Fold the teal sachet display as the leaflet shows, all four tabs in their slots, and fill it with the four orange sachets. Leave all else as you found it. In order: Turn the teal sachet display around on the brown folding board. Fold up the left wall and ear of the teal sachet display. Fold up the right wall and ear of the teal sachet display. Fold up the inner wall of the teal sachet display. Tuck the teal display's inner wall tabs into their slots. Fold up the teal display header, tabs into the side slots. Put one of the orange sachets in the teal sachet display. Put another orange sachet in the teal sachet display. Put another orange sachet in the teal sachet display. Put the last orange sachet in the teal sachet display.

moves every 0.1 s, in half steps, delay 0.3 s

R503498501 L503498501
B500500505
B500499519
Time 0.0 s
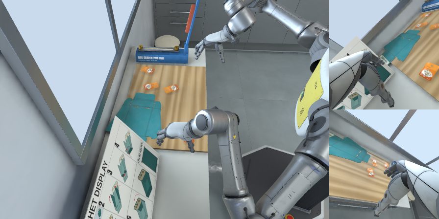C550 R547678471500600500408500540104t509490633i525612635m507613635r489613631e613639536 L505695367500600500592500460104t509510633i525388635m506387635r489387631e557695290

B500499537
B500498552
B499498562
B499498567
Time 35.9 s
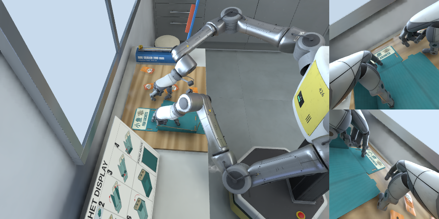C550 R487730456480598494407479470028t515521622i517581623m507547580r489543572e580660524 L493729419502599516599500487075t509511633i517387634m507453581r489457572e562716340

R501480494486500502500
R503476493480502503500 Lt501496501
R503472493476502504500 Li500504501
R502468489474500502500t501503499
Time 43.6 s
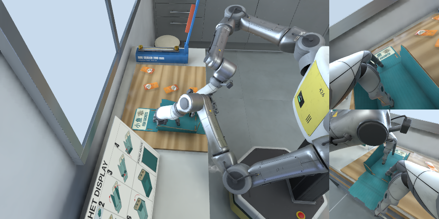C550 R539725427509592462400507495073t509490633i517611635m507547580r489543572e585659529 L493729419501599516599501487071t509511632i516395636m507453581r489457572e562717340

R573496489i500498501
R566496505
R538498506
R513500502 Li501505501
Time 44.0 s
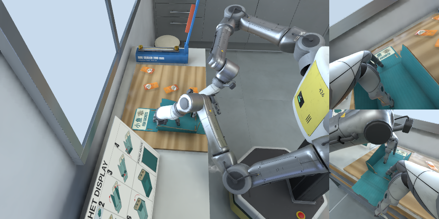C550 R544725425508592462400507495074t509490633i516613634m507547580r489543572e584660529 L493729419501599516599501487071t509511632i516395636m507453581r489457572e562717340

R502500498
hold
R504498501t501504501i500498501 L502506500t501491503i499505501
R515496518t501508501i499494501 L502488500t502489502i500505500
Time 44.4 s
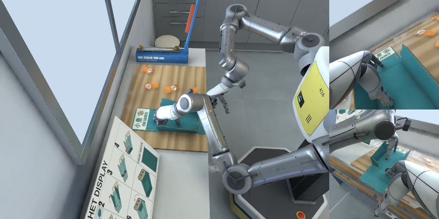C550 R553724426508592462400506495073t509490633i517611635m507547580r489543572e587660531 L493729419501599516599501487070t509511632i517395636m507453581r489457572e562717340

R525492528502500500500t502510501i500491501 L502472500500504500500t502486502i499507500
R521492515505504505500t502510500i500490500 L504472499498518502500t502489500i500508499e487480484
R511494492510506510500t502510500i500490500 L506486499499534504500t502491498i500508496
R502498477512506512500t502510496i500490496 L504496497499542504500t502491495i500508493
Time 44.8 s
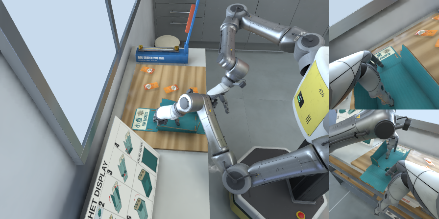C550 R554724427508592462400507495067t509494634i516608636m507547580r489543572e588659532 L493728419501599516599501487064t509506634i516398636m507453581r489457572e562716340

R500498478512508512500t502510493i500490492 L502500500499544504500t502491492i500508491
R501496480510508512500t503509490i500491490 L502498502499544504500t502491490i500508491
R501496480510508512500t502508492i500494493 L504498501499544504500t502491493i500509495
R502498479512508512500t501503496i500496496 L504498499499544504500t502492497i500504498
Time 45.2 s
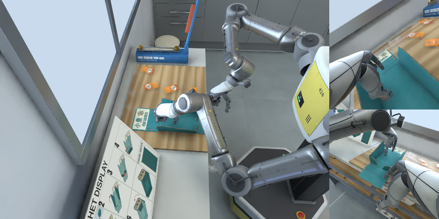C550 R556723428502594466400501498046t512508633i516593635m507547580r489543572e587659531 L494725419502599514595503468043t512491632i516410632m507453581r489457572e560713336

R502498479513508514500t500502498i500497498 L504500499499544504500t500499499i500504500
R501496480513508514500 L504498499499544504500
R501496480512508512500t500502499 L504498501499546504500t500501500
R501498480512508512500t499499503i500498500 L504498501498544502500t500498500
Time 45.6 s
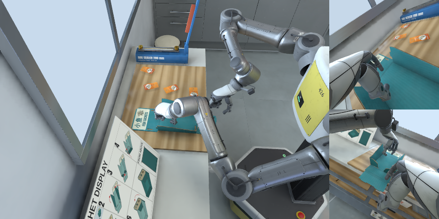C550 R555723425492596473400493504031t514518623i517583625m507547580r489543572e578662522 L494725420503599511580504440026t515479623i517420624m507453581r489457572e558710331

R502498479512508512500t500503502i501495499m500500499r500501498 L504498501498544502500t500497500
R502498479512508512500t500501499i500500499m499500500r500501500e460498436 L504498501499544504500t500497500
R501500480513508514500t500501499i500499500m500500499e460492434 L504498501499544504500t500496499i501504498m500500499r500500499
R499502482513508514500t500500499i499503501m500500501r500500501e466490431 L504498501499544504500t500499500i500500499
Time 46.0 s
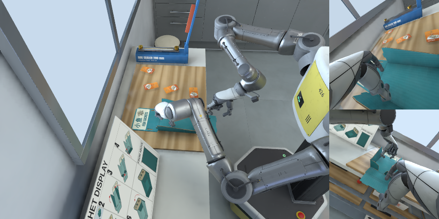C550 R555722421482597482402483508029t514519623i517581624m507547580r489543572e570664511 L495725420503600508557505418026t515480622i517422624m507453581r489457572e556705328

R500504486512508512500e471492438 L504498501498544502500i500499500
R498504490512508512500e475488439 L506498501496542503500
R499508492512508512500e478490441 L506498501497542505500m500500501
R499512494512508512500e479482437 L504498501499544504500
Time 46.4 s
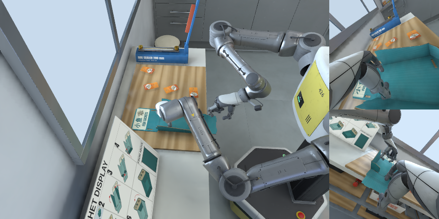C550 R554723418472596491404473512027t515520623i517579623m506547580r489544572e562664498 L495726420502600506529505404021t515476622i517425623m507453580r489457571e553700328

R497512494510508512500e478468433 L504502501498540502500
R497514494510506512500e479446416 L504520501498524502500
R496518499512506512500e483434401 L504534501
R494532501e491450412 L502530498
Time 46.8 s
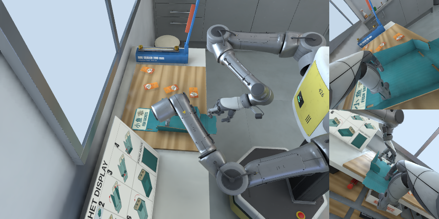C550 R553724416464593500408464515028t515520623i516581624m506547581r489544572e557661485 L496726420501600504498504400023t515477622i517423623m507453580r489457571e551695332

R496546501e495476438 L502520498
R498534502500502500500e498496466
L502508502
hold
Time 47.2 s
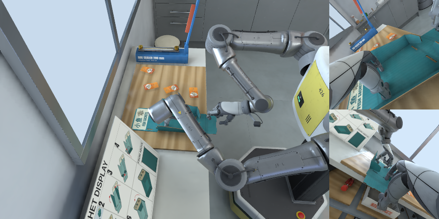C550 R551729416456590508412456516028t515520623i516581624m506547581r489544572e554650467 L496731420500600503487503401022t515476622i517423623m507453581r489457571e551695334

hold
Li500499501
Lt500500502
hold
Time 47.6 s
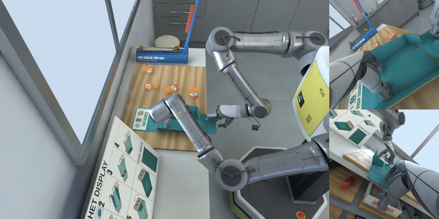C550 R551733416456590508412455516028t515520623i516581624m506547581r489544572e554650462 L496731420500600503487503401022t515476621i517423623m507453581r489457571e551695334

hold
R500500502
hold
Li499498501
R502498502 Lt500501502
R484498503e502478500
R459498507e505448495
R454478506e511418482
R472444505500500502500e519394470
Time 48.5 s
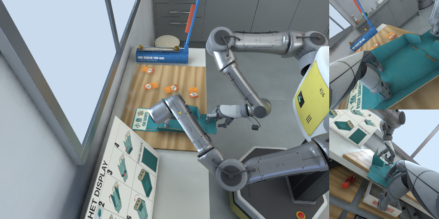C550 R551733417456590508412456516028t515520623i516581624m506547581r489544572e554650462 L496731420500600503487503401022t515476622i517423623m507453581r489457571e551695334

R482422503503500504500e529378467
R474418504503500504500t500501499e535384482
R456428506501500504500e534408508 Lt499502503
R441440510501500504500
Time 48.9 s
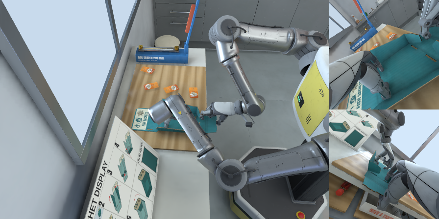C550 R544729417456589508412455516028t515520623i516581624m506547581r489544572e556635459 L496731420500600503487503401022t515476622i517423623m507453581r489457571e551695334

R429458512501500504500
R425474513501500506500t501503499
R425492511t501504500
R429508510 Lt500502502
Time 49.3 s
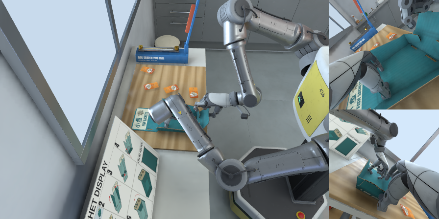C550 R533713419453588509414452516030t514518622i516581624m506547581r489544572e562615459 L496731420500600502487502401023t515476623i517421624m507453581r489457571e551695335

R443512510
R465508506t501505500 Li500500499
R506496497 Lt500502501
R550484483500498500500t501505500
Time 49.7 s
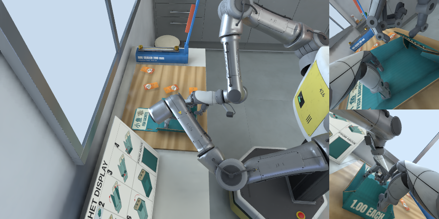C550 R519712421451587509415450515030t514518622i516581624m506547581r489544572e563613464 L496731420500600502487502401023t515476623i517421624m507453581r489457571e551695335

R583482475500496498500 Li500501500
R596488477500496498500t500500501
R598496481500496498500
R599500485t500499500
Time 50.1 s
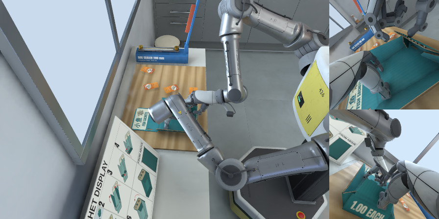C550 R522710419451587509414451515025t515523622i516581624m506547581r489544572e564613465 L496731420500600502487502401023t515476622i517421623m507453581r489457571e551695335

R601502485500496498500t500498500e498504441 L508484499t499502502
R601504486499496496500e511488411 L518448497
R578502491t500498500e518480414 L526414496
R542498495 L530400495t500499499
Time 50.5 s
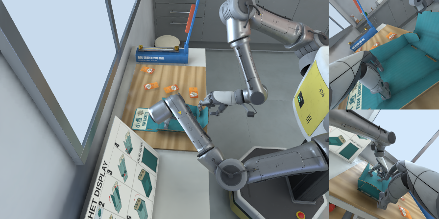C550 R542710416452587507414451513025t515523622i516581624m506547581r489544572e564612457 L496731420500600502487502401023t515476622i517422623m507453581r489457571e551695335

L522426498
R503500504 L511464502
Lt500499499
hold
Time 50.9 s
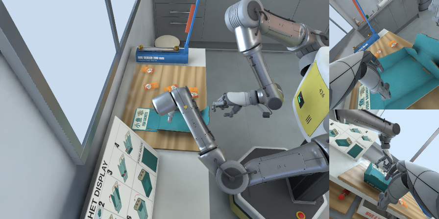C550 R554710414453588506413452511027t515521622i516581624m506547581r489544572e566609443 L501715419499600503487503401024t515477623i517422623m507453581r489457571e549691331

L502498500
hold
hold
R504500499
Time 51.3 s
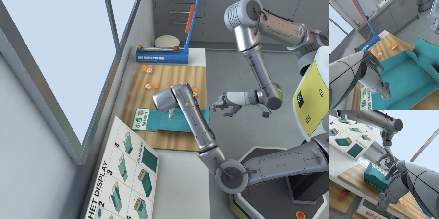C550 R554710414453588506413453512027t515521622i516581624m506547581r489544572e567609443 L501713420500600503487503401023t515476622i517422623m507453581r489457571e549689330

hold
hold
Lt499503501i501501501
Lt497520503i504506503
Lt496528501i504500503
